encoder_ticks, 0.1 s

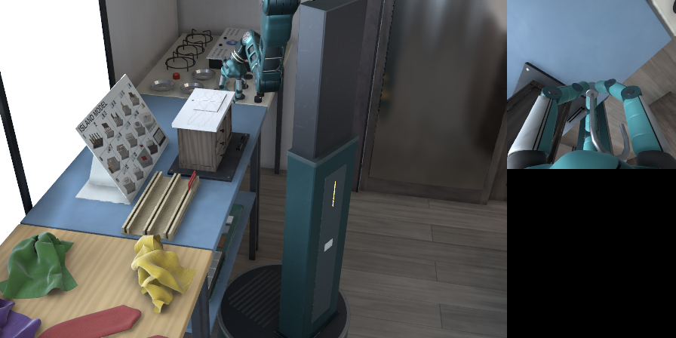R joints 37 16 90 39 -94 111, 448 -191 120, 0 1 -100, -77 -63 0, 13, tips 0 -13 152, 13 8 151, -13 8 152. Torso joints 833. Base. Camera -988 1320 1120, 55 -63 -54, -75 -67 1
2472,2234,3075,2493,975,3311,13,0,-13,152,13,8,151,-13,8,152,833,0,0,2048

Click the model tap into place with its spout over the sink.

2470,2234,3075,2492,976,3311,31,-1,18,131,-23,-12,120,24,-15,118,833,-60,2,1995
